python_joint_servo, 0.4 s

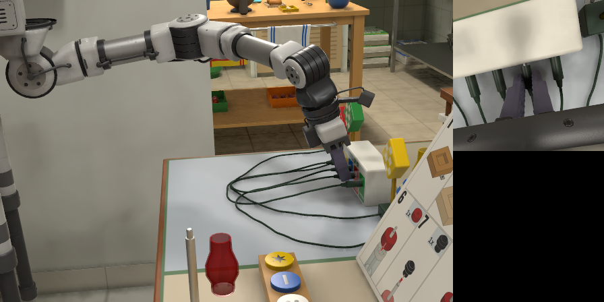R joints 5 99 97 71 96 78 116, 789 -420 49, 31 -7 -95, -23 -97 0, 11. Torso joints 544. Camera 283 -1351 496, 26 90 -35, 95 -30 -5
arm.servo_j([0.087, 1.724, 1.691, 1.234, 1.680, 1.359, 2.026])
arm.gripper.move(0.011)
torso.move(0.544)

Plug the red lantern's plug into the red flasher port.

arm.servo_j([0.097, 1.717, 1.694, 1.196, 1.697, 1.336, 2.046])
arm.gripper.move(0.000)
